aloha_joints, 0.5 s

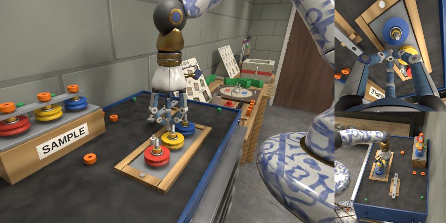R joints 26 35 63 106 -36 61 -69, 465 156 60, 0 0 -100, -50 86 0, 10, tips 0 -12 146, 11 7 146, -13 7 146. Torso joints 574. Base. Camera 234 569 295, 45 -79 -41, -87 -50 1
[0.456, 0.612, 1.097, 1.852, -0.622, 1.072, -1.212, 0.07, 0.000, -0.012, 0.146, 0.011, 0.007, 0.146, -0.013, 0.007, 0.146, 0.574, 0.000, 0.000, 0.000]

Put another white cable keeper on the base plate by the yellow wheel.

[0.436, 0.635, 1.065, 1.878, -0.652, 1.027, -1.190, 0.00, 0.000, -0.009, 0.145, 0.006, 0.003, 0.143, -0.007, 0.005, 0.143, 0.574, 0.000, 0.000, 0.000]
